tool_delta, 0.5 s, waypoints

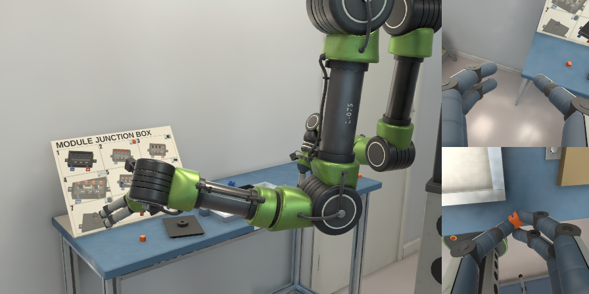R 318 532 1511, 12 98 12, 76 -17 63, 0, tips 0 -9 145, 12 12 147, -12 2 144. L -221 381 925, -64 58 50, 62 0 79, 45, tips 0 32 146, 12 -31 147, -12 -31 147. Base. Camera 1434, 0 24 97, 100 0 0

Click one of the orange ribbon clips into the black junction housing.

R519481477499505488500t500506497i500491496m500499500 L500500500500500500501t500500499i500499500m500499500
